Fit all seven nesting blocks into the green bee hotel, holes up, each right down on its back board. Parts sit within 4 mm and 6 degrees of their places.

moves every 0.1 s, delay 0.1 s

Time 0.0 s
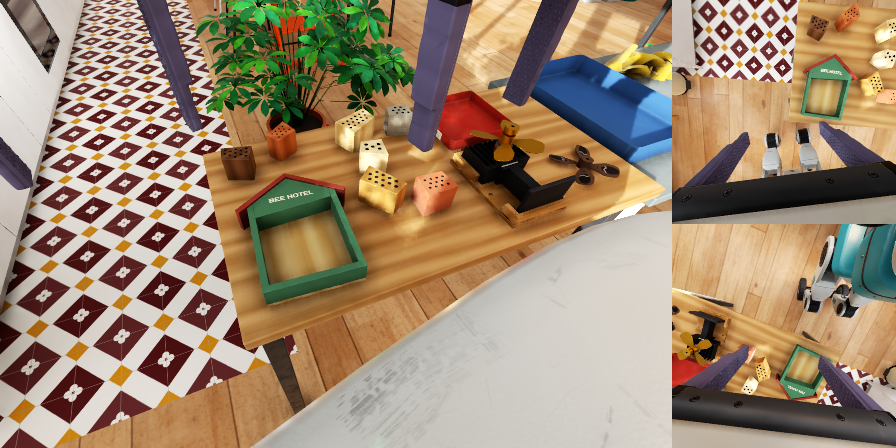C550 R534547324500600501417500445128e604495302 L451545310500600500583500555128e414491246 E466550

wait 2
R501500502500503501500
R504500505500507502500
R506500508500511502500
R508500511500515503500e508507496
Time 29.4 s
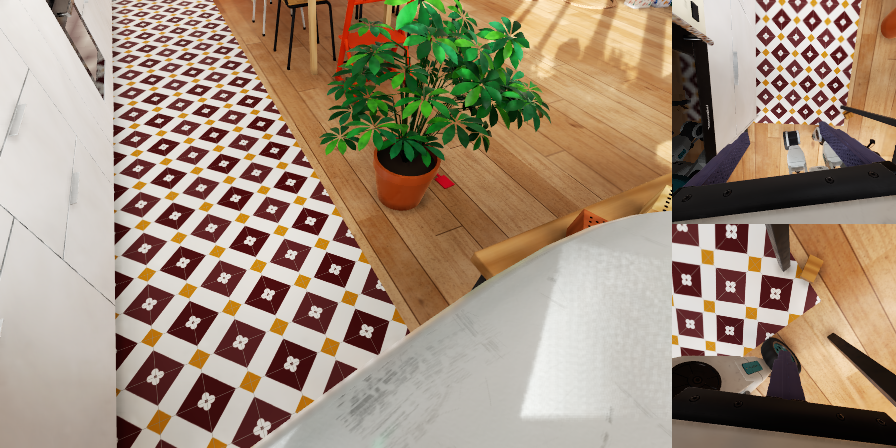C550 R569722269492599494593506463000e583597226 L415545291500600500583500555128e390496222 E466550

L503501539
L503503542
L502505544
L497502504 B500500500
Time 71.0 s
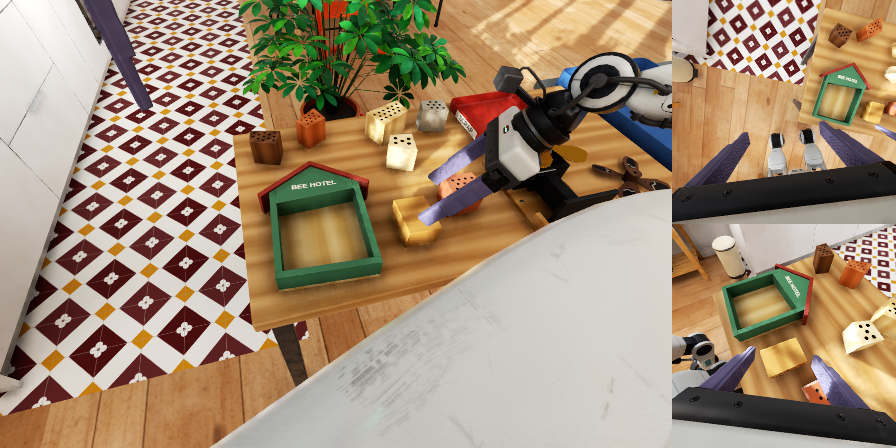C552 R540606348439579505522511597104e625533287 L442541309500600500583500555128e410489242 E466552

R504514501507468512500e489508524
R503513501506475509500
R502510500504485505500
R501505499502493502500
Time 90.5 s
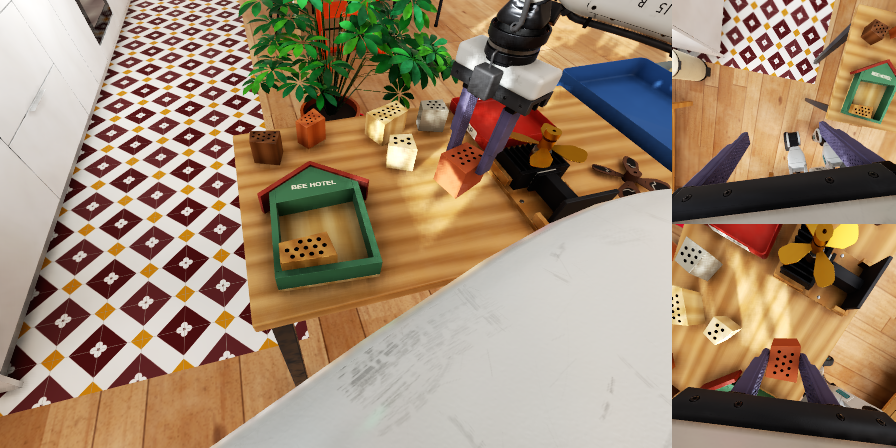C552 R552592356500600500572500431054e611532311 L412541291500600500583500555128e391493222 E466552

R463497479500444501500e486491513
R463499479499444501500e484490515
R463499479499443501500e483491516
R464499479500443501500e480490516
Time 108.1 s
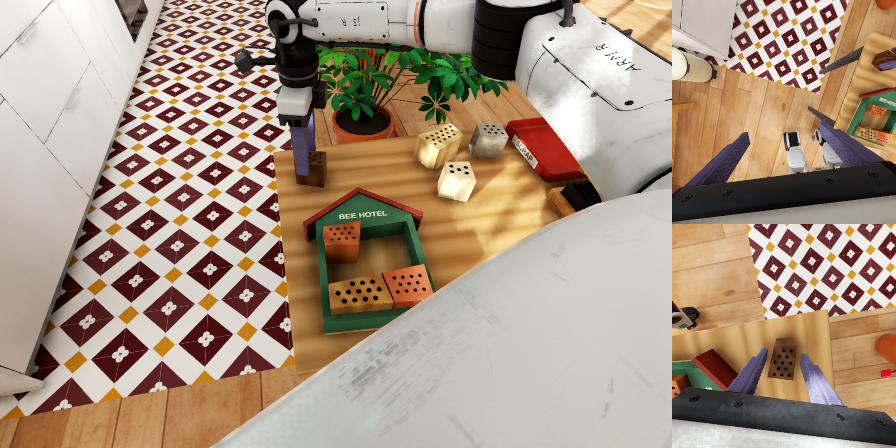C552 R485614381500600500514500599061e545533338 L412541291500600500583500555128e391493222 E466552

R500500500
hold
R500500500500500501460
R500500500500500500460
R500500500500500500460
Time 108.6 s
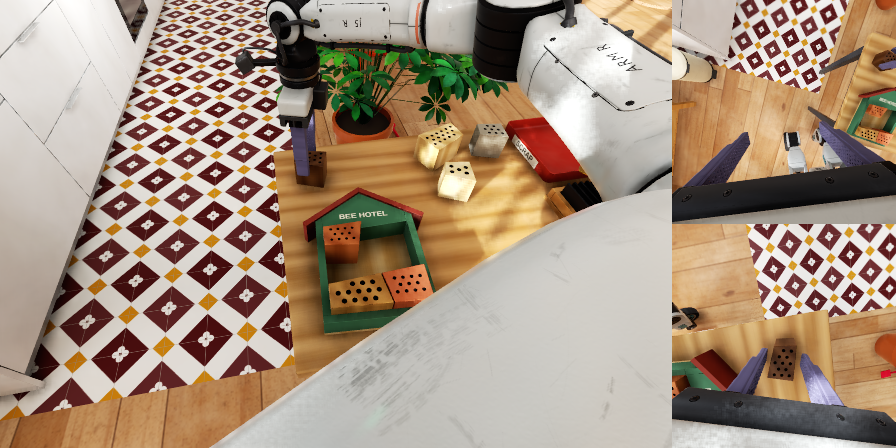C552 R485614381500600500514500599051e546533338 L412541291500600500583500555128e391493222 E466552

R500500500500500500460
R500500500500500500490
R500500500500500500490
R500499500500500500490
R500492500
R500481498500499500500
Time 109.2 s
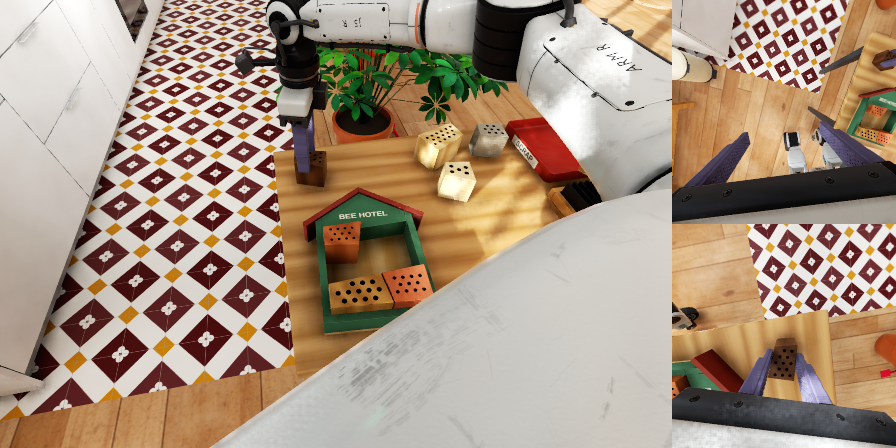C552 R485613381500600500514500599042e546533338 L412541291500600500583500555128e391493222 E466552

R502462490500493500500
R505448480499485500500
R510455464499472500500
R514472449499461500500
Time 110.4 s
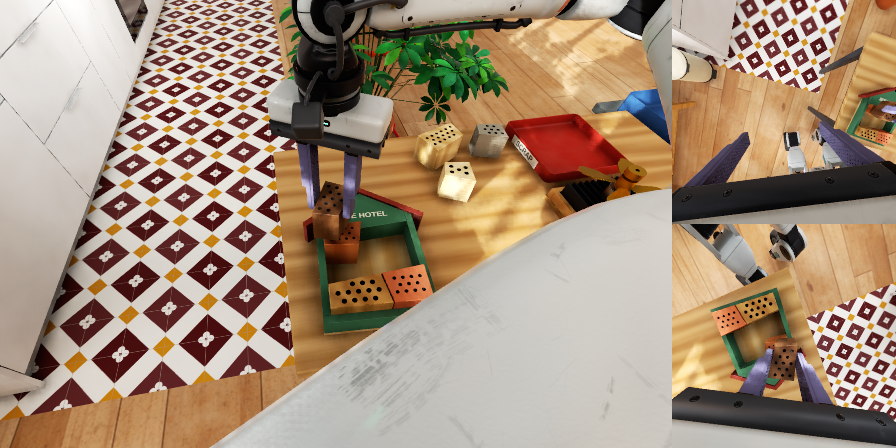C552 R499592324500600501402499519042e575522334 L412541291500600500583500555128e391493222 E466552

R505506478499483499500
R501505491
R500503498499499500500
hold
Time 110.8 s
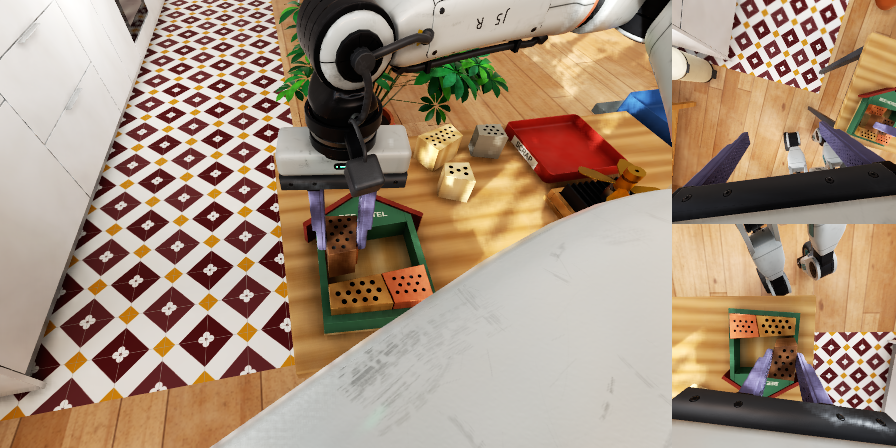C552 R501594316500600500400500498042e574523334 L412541291500600500583500555128e391493222 E466552

hold
hold
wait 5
R500503500
R500508500
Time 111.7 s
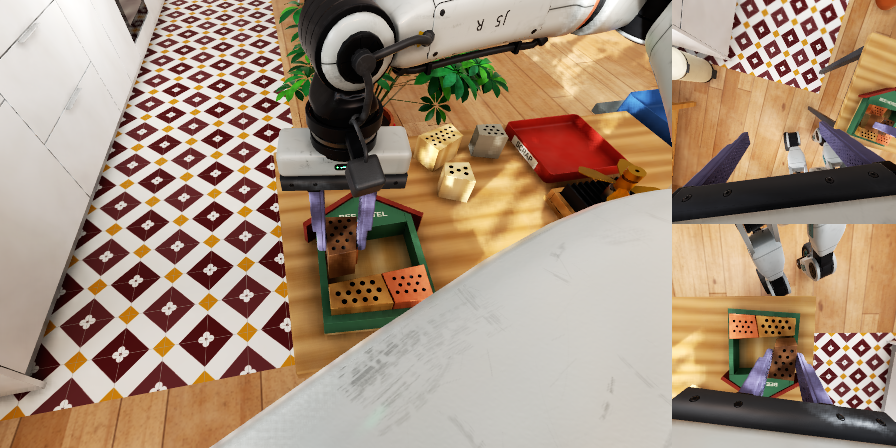C552 R501594316500600500400500498042e574523334 L412541291500600500583500555128e391493222 E466552

R500513499
R500516500
R500518500
R500520500500501500500
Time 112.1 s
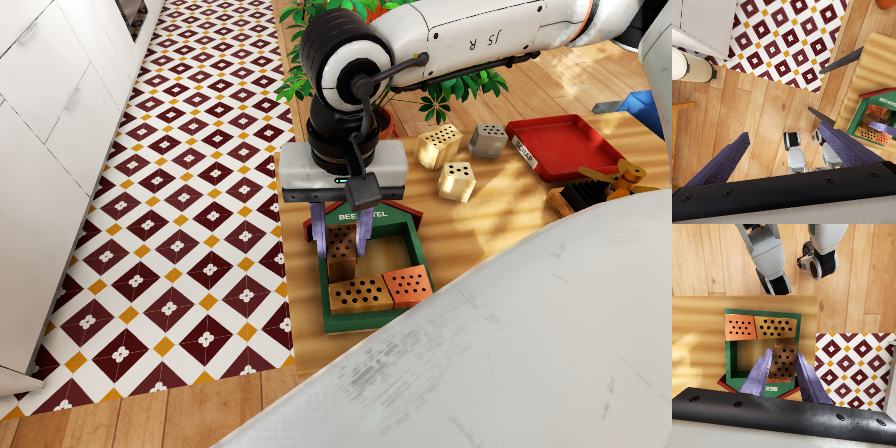C552 R501601316500600500400500498042e574526335 L412541291500600500583500555128e391493222 E466552

R499519500
R499518500
R499516500
R499513500
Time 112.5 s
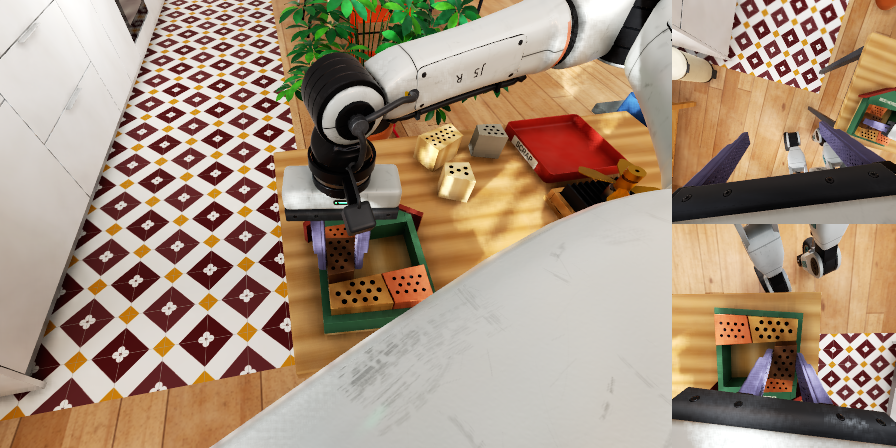C552 R501609316500600500400500499042e573530335 L412541291500600500583500555128e391493222 E466552

R500509500
R500505500
hold
hold
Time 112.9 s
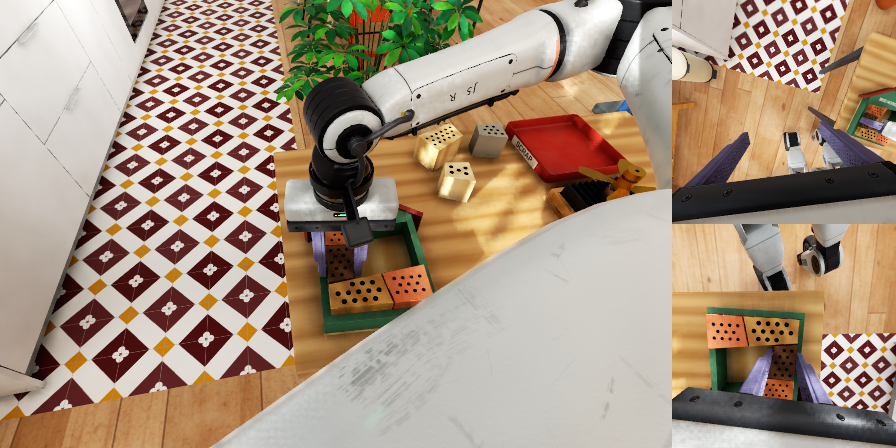C552 R501612316500600500400500499042e573531336 L412541291500600500583500555128e391493222 E466552

hold
R500501500500500500532
hold
hold
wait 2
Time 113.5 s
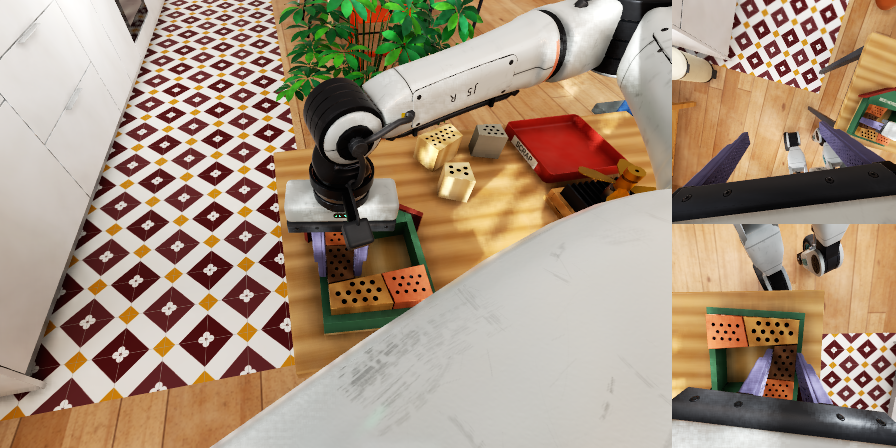C552 R501612316500600500400500499057e573531336 L412541291500600500583500555128e391493222 E466552

hold
R500500500
hold
R500494501
R500483501500501500500e502489499
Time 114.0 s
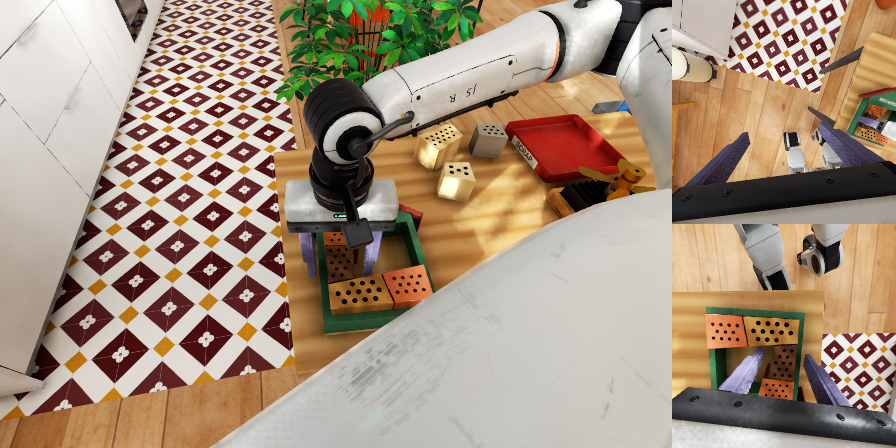C552 R501612316500600500400500499074e573531336 L412541291500600500583500555128e391493222 E466552

R505479507500511500500
R513483518500526500500
R520489529500540500500
R524495536500551499500
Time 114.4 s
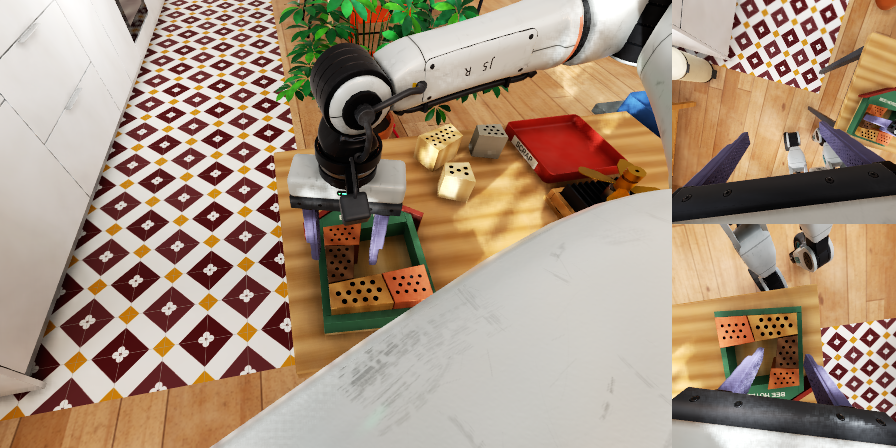C552 R505605322499600500403499525074e581528333 L412541291500600500583500555128e391493222 E466552

R527499539500556499500
R528501539500556500500e525501487
R528501539500556500500
R527500539500557499500
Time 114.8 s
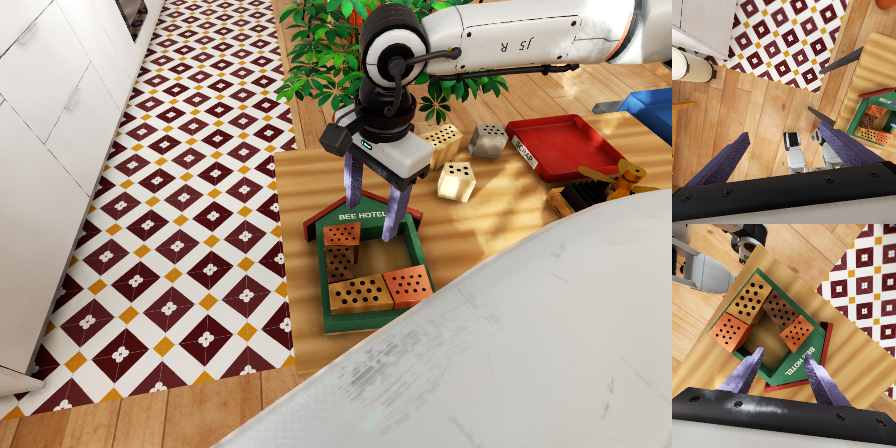C552 R517604339500600500455500589074e592529327 L412541291500600500583500555128e391493222 E466552

R527500539501557499500
R527500540501556499500
R527500540501556499500
R527500539501556499500e505498496
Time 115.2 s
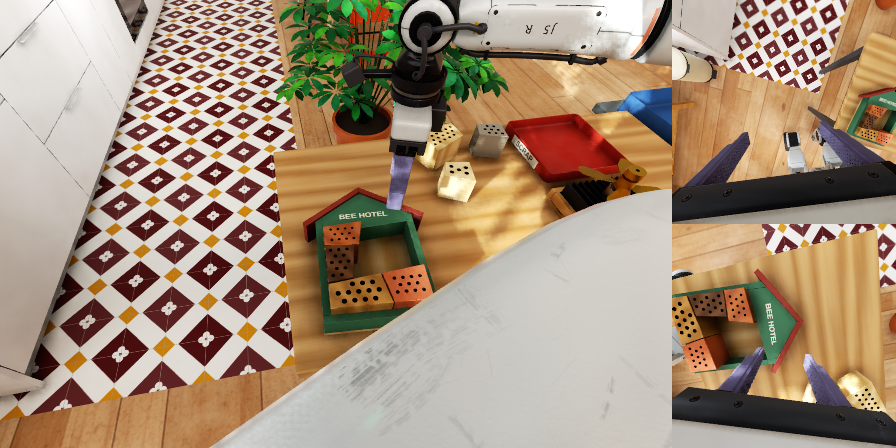C552 R529604356500600499539501592074e597530324 L412541291500600500583500555128e391493222 E466552

R527500539501556499500
R527500540501557500500
R527501540501557500500
R527500540501556499500
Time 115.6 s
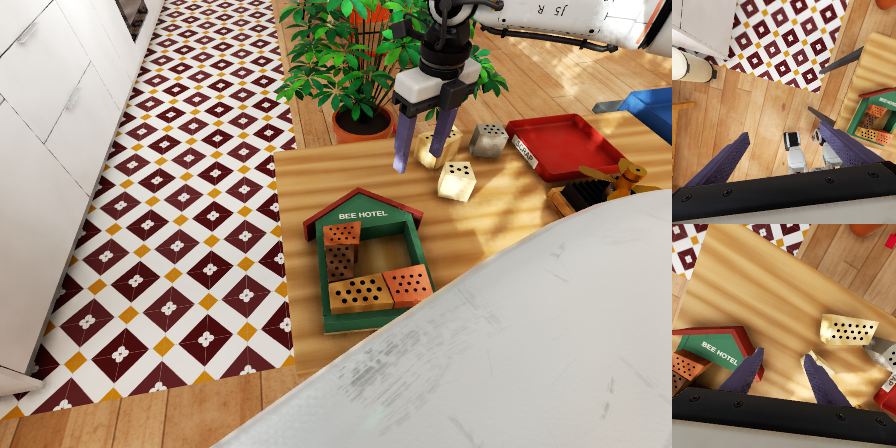C552 R541604374499600499595501530074e597530324 L412541291500600500583500555128e391493222 E466552

R527500539500556499500
R526500539500557499500e487496507
R525501537501553499500
R521503533501545499500
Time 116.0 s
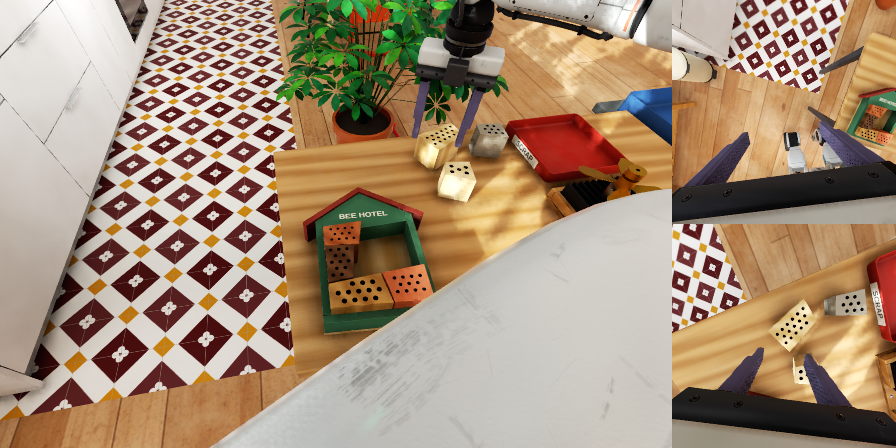C552 R553604391499600499585500447074e591529327 L412541291500600500583500555128e391493222 E466552

R515505523501532499500
R507504511501516499500
R502503503
hold
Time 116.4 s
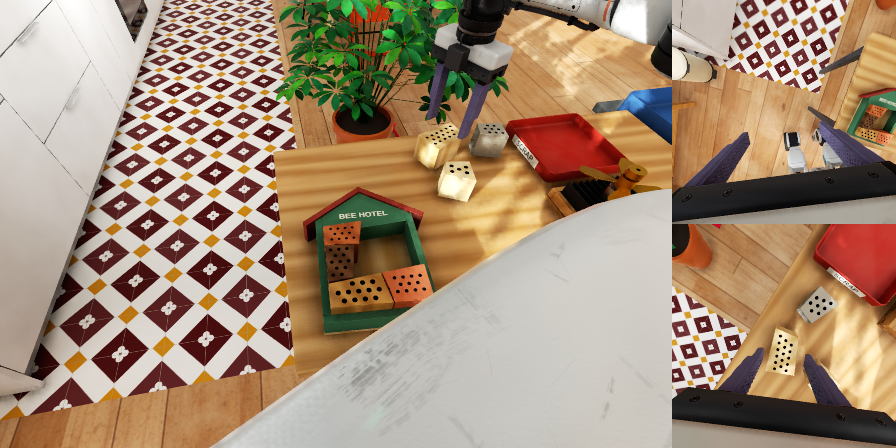C552 R559605399500600500557500418074e588530330 L412541291500600500583500555128e392493222 E466552

hold
R500500500500500500500
hold
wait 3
R501503501
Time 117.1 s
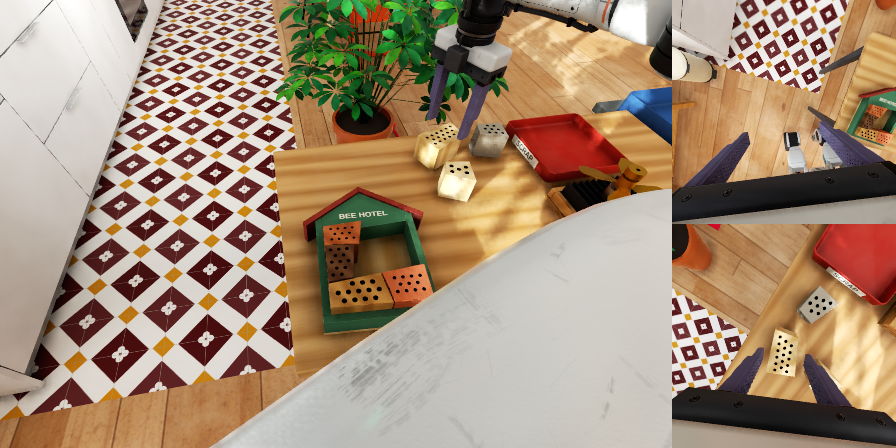C552 R559606399500600500557500418074e588530330 L412541291500600500583500555128e392493222 E466552

R501507501500501500500
R501514501
R501518501
R501516500
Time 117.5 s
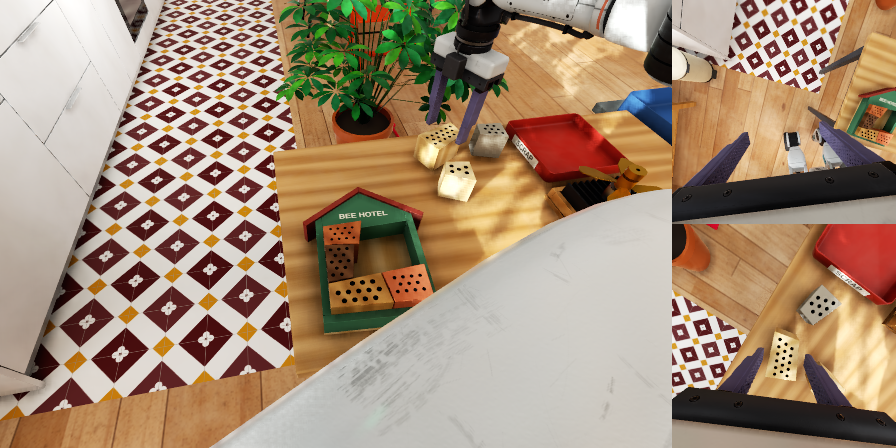C552 R560611399500600500557500418074e587532330 L412541291500600500583500555128e392493222 E466552

R500510500
hold
hold
hold
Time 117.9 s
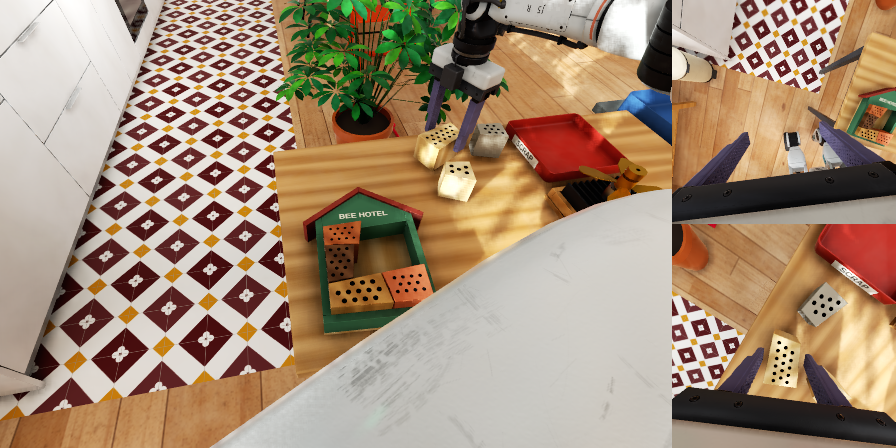C552 R559614399500600500557500418074e587533330 L412541291500600500583500555128e392493222 E466552

R500500500501500500460
R500500500501500500460
R500500500500500500460
hold
R500500500500500500460
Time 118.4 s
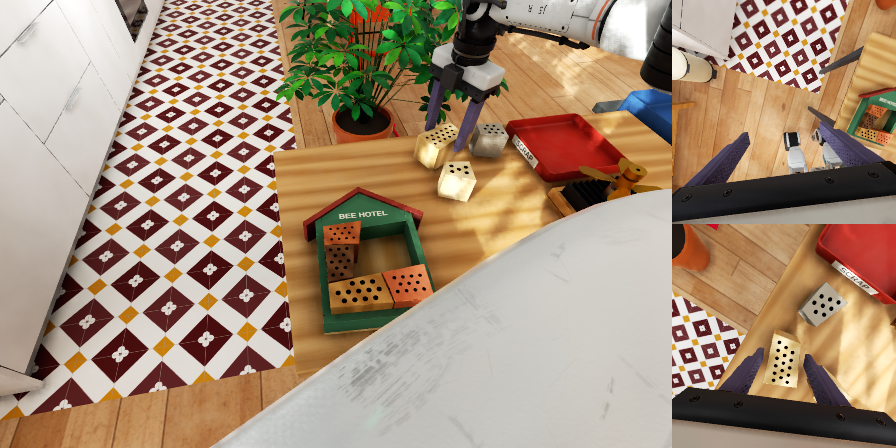C552 R559614399500600500557500418055e587533330 L412541291500600500583500555128e391493222 E466552

R500500500500500500490
R500495500500500500490
R500485500500500500490
R496467495500494500500
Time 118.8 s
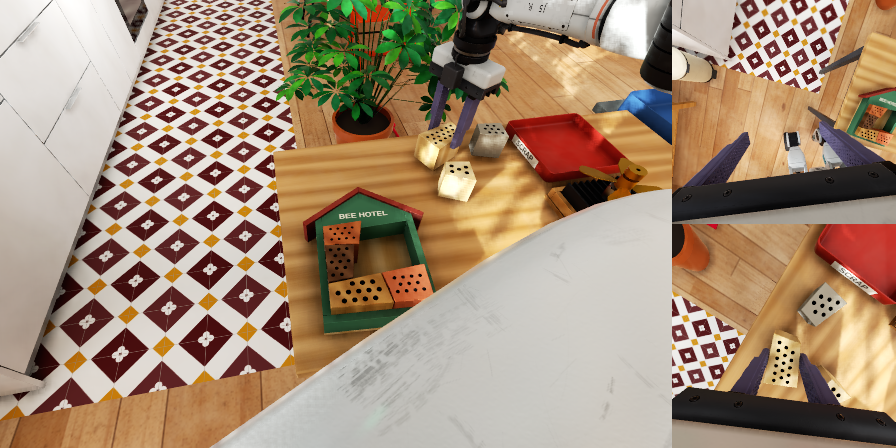C552 R559611399500600500557500418055e587532330 L412541291500600500583500555128e391493221 E466552

R491448485500483500500
R483449472500469500500
R477467459499455500500
R472485453499447500500e518496488
